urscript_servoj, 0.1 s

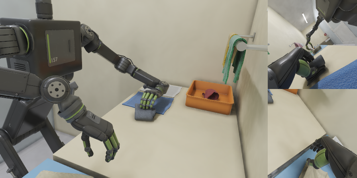R joints 100 70 -116 118 -116 39 -147, 456 -256 929, 1 0 -100, 89 45 1, 34, tips 15 22 124, 21 71 125, 4 71 126, -12 72 121, -27 73 109. L joints 33 47 -44 62 143 -90 -108, 414 225 860, -8 -72 -69, 9 68 -73, 17, tips 15 -31 124, 21 -63 126, 4 -63 125, -13 -62 122, -29 -64 110. Torso joints 441. Base. Camera 712 -644 1293, -36 87 -34, 92 40 5
servoj([1.7371, 1.2216, -2.0330, 2.0604, -2.0268, 0.6884, -2.5570]) # right
rq_move(164) # right
set_thumb([0.015, 0.022, 0.124]) # right
set_index([0.021, 0.071, 0.125]) # right
set_middle([0.004, 0.071, 0.126]) # right
set_ring([-0.012, 0.072, 0.121]) # right
set_little([-0.027, 0.073, 0.109]) # right
servoj([0.5767, 0.8196, -0.7743, 1.0875, 2.4873, -1.5682, -1.8886]) # left
rq_move(209) # left
set_thumb([0.015, -0.031, 0.124]) # left
set_index([0.021, -0.063, 0.126]) # left
set_middle([0.004, -0.063, 0.125]) # left
set_ring([-0.013, -0.062, 0.122]) # left
set_little([-0.029, -0.064, 0.110]) # left
set_torso([0.441])
set_base([0.000, 0.000, 0.0000])

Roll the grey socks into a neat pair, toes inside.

set_index([0.021, 0.071, 0.126]) # right
set_little([-0.027, 0.074, 0.109]) # right
servoj([0.5752, 0.8233, -0.7713, 1.0996, 2.4896, -1.5626, -1.8809]) # left
rq_move(183) # left
set_thumb([0.015, -0.026, 0.124]) # left
set_index([0.021, -0.068, 0.125]) # left
set_middle([0.004, -0.068, 0.125]) # left
set_ring([-0.013, -0.067, 0.122]) # left
set_little([-0.028, -0.068, 0.110]) # left
set_base([0.000, 0.000, -0.0003])
